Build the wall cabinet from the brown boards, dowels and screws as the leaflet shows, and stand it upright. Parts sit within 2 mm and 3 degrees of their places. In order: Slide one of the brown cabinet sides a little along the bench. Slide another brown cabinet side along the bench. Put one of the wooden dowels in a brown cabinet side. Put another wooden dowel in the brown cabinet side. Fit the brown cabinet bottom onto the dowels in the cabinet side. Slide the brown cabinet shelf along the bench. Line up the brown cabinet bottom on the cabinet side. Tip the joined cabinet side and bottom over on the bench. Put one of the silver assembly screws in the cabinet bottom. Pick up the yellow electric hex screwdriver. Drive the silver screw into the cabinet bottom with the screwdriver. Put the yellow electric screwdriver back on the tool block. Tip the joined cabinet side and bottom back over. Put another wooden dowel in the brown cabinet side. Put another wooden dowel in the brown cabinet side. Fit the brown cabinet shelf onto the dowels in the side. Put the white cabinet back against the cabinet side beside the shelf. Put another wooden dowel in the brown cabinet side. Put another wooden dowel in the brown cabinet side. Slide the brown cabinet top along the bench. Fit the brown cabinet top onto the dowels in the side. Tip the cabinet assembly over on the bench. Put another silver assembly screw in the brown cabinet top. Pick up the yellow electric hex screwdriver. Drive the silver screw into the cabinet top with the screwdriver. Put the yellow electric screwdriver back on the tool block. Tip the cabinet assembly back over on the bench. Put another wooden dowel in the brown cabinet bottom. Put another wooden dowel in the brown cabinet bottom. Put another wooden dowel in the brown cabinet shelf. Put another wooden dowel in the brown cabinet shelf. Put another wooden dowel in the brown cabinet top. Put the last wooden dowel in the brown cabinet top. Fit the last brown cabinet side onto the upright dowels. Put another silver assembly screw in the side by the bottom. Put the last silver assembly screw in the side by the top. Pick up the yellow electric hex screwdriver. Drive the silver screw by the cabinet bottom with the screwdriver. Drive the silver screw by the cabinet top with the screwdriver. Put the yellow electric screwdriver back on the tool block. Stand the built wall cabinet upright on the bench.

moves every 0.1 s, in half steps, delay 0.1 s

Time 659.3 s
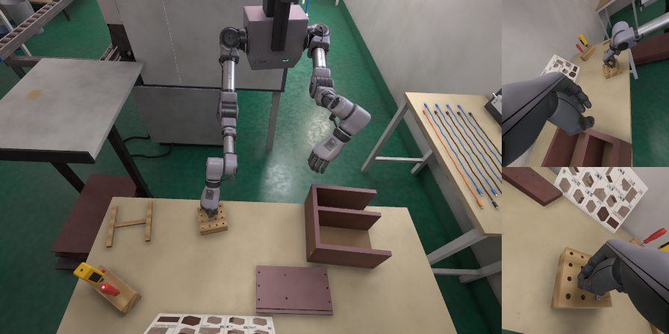C553 R470757385500600500485500401000t515540625i521550625m505560626r489540566l473538559e481702490 L571689402497600498582503557016t515468624i522437625m505438625r488437622l468436610e585664491

Rm500492496r500500497l500500497
Rr500500497l500500498
Rr500500497l500500498
Rm500492497r500500497l500500498
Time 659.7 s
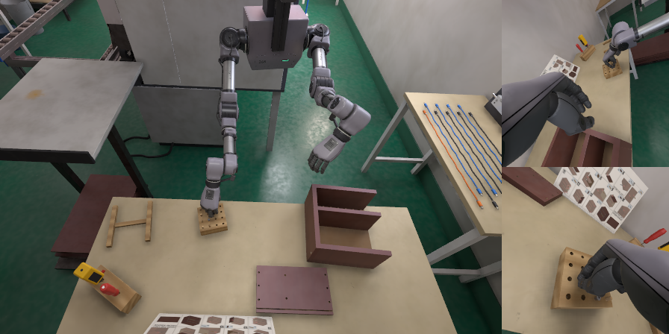C553 R470757385500600500485500401000t515541624i521550625m505559625r489540561l473538556e481702490 L571689402497600498582503557016t515468624i522437625m505438625r488437622l468436610e585664491

hold
Rr500501497l500501498
hold
R500492503t501512496r500501498l500501498
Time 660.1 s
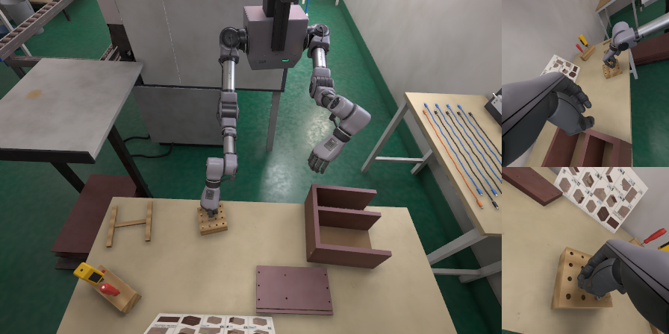C553 R470757385500600500485500401000t515541624i521550625m505559625r488541558l473538553e481702490 L571689402497600498582503557016t515468624i522437625m505438625r488437622l468436610e585664491

R500480503t501511496m500493497r500501499l500501498
R500468500r500501499
R498460499i500494498r500501499l500501499
R500454497r500501499
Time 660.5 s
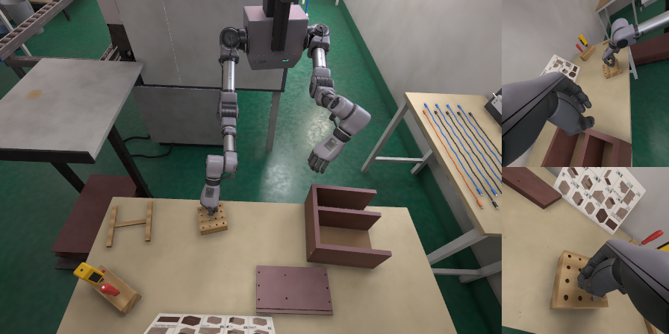C553 R470751386500600500485500401000t514540624i521549625m505559625r488542556l472540551e481703490 L571689402497600498582503557016t515468624i522437625m505438625r488437622l468436610e585664491

R498454499
R500456500
R500462500
R500478500
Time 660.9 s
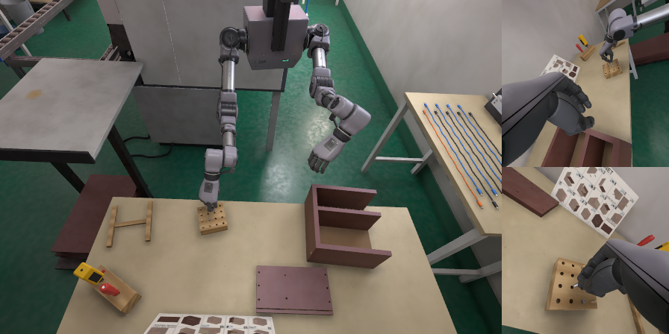C553 R470742386500600500485500401000t514540624i521549625m505559625r488543556l472540551e480702490 L571689402497600498582503557016t515468624i522437625m505438625r488437622l468436610e585664491

hold
hold
Rt502511497
hold
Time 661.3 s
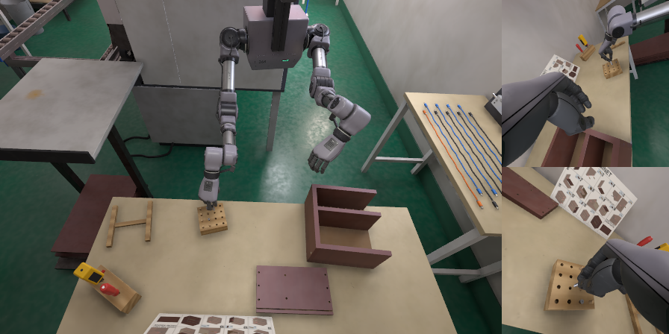C553 R470741386500600500485500401000t514540624i521549625m505558625r488543556l472540551e480702490 L571689402497600498582503557016t515468624i522437625m505438625r488437622l468436610e585664491

hold
R517502504501502490500 L507512501500492500500t500504500i500497500m500496500r500497500l499497500
R536504510500502479500t502511496i500495497 L514526502500482500500t500508500i501493500m500493500r499493500l499493500
R551506514500502472500t502511496 L522538502501474498500t500510500i501491500m500491500r499491500l498491500
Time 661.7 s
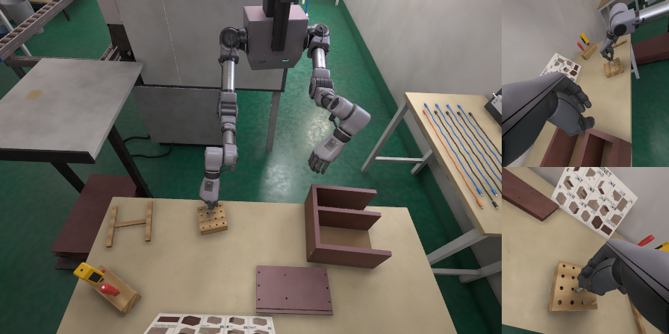C553 R474741386508600500484501401000t514542624i521550626m505552623r488543556l472540551e480703491 L573691402497600498578503562023t515472624i522434625m505434625r488434622l468433610e585669492

R558508518501504467500m500499500 L524542502501470498500
R564506517501504464500 L526544501500468500500
R565508518501504462500 L526546501500468500500
R563508519501504462500 L526544501501468498500
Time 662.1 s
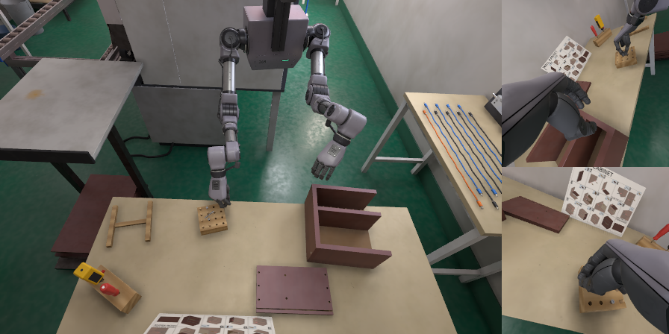C553 R488743390532595499482506402000t514543624i521552625m505553623r488543556l472540551e481708495 L578701403498600498562503578036t515479624i523428625m505428625r487427622l466427610e584680495

R561508517501504462500t502506498i500495498m500500501r500501499l500501499 L526546501501468498500
R564508517501504462500t501502499i500497499m500502501r500500501l500500501 L526546501501468498500
R563510519500504463500t501501499r500499503l500499502 L527544502501468498500
R565508518500504463500t501502499r500498504l500499503 L527544502501468498500
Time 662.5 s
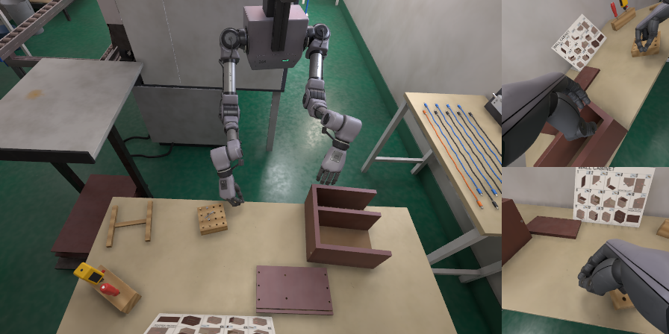C553 R503744394557582498481511402000t514542624i521552625m505554624r488543557l472540552e482713500 L584710403499600499542501591036t515479624i523428625m505428625r487427622l466427610e583688499

R564510517500504463500l500499502 L526546501501468498500
R564510517502502463500l500499502 L526546501501468498500
R564510517501502462500r500500501 L524544502500468500500
R564510517500504463500 L520536501500474500500
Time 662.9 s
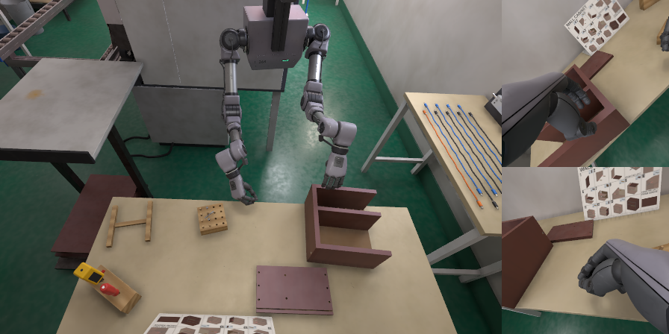C553 R517745397577563497483516403000t514542624i521552625m505555624r488541559l473539554e485717505 L589720403499600500519500598036t515479624i523428625m505428625r487427622l466427610e582694502

R565512518500504463500r500500501 L514528502501480498500
R565510518501504464500 L508514499
R565510518501504464500
R565512518500504463500
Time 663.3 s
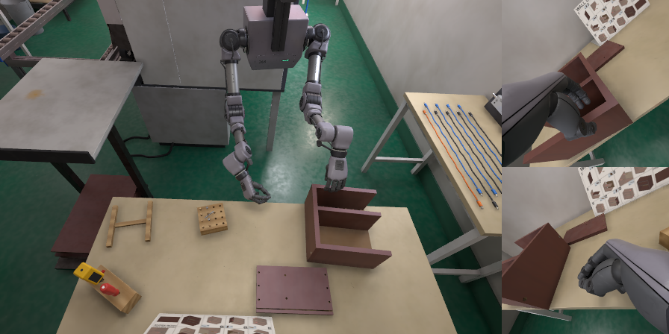C553 R532747401591541494485521403000t514542624i521552625m505555624r488541560l473538555e489720510 L591724403500600500510500600036t515479624i523428625m505428625r487427622l466427610e581695503

R568512518501504462500
R565512518502504463500
R567510517500504463500
R567510517500504466500
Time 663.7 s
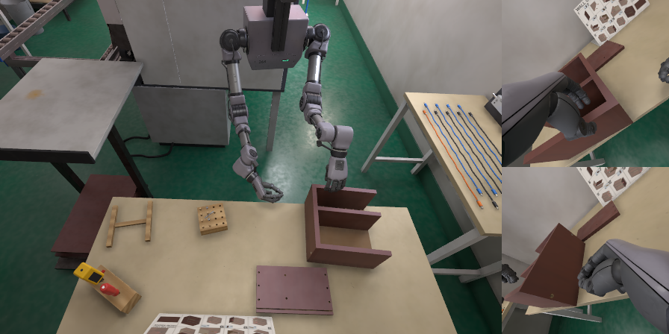C553 R547748404599514492488524404000t514542624i521552625m505555624r488541560l473538555e494721513 L591724403500600500510500599036t515479624i523428625m505428625r487427622l466427610e581695503

R564510514500502472500
R552506507500502482500
R537502500 L500500500
R517500499
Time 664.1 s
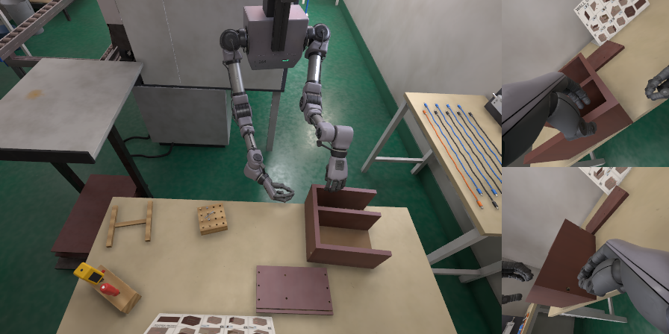C553 R559749406599499490490526404000t514542624i521552625m505555624r488541560l473538555e498720512 L591724403500600500510500599036t515479624i523428625m505428625r487427622l466427610e581695503

hold
hold
R500500500
hold
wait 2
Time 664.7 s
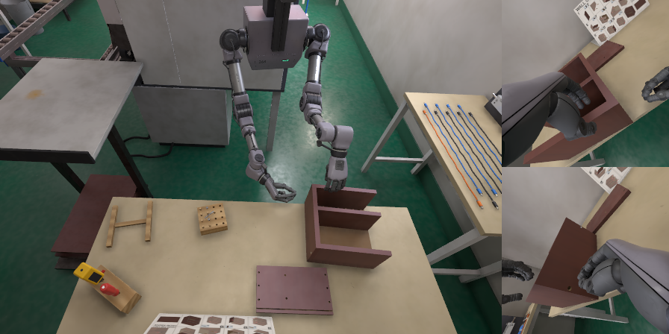C553 R559749406599500490490526404000t514542624i521552625m505555624r488541560l473538555e499720512 L591724403500600500510500599036t515479624i523428625m505428625r487427622l466427610e581695503

hold
hold
L501498498
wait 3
L500516500
L500534500500498500500
